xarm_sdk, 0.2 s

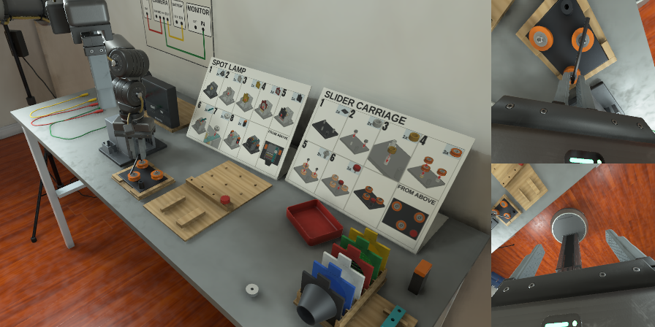R 361 -141 476, 0 0 -100, 0 -100 0, 110. L 434 333 62, -1 0 -100, -88 48 1, 14. Base. Camera 346 -700 680, 33 77 -55, 92 -40 0
right.set_servo_cartesian([360.5, -140.5, 476.2, -180.0, 0.0, 0.0])
right.set_gripper_position(850)
left.set_servo_cartesian([434.4, 333.1, 61.9, 179.7, -0.2, -118.8])
left.set_gripper_position(104)
base.move(0.0, 0.0, 0.0)

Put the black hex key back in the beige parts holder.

right.set_servo_cartesian([360.4, -140.7, 476.2, -180.0, 0.0, 0.0])
left.set_servo_cartesian([429.4, 330.4, 79.9, 185.7, 0.4, -119.3])
